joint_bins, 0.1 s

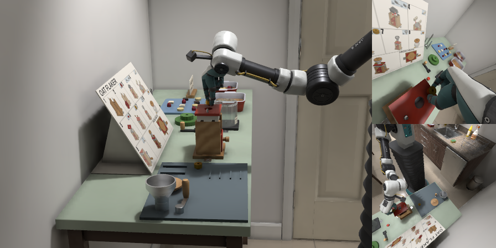R joints 28 31 82 -7 -99 68, 475 -542 170, 1 1 -100, 15 -99 -1, 8, tips 15 31 124, 15 64 125, 6 43 63, -10 42 56, -22 41 51. Torso joints 444. Base. Camera 728 986 609, -10 -94 -32, -99 12 -4

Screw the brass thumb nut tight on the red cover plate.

144 122 103 116 117 157 0 128 128 128 128 128 128 128 128 128 128 128 128 128 128 128 128 128 128 128
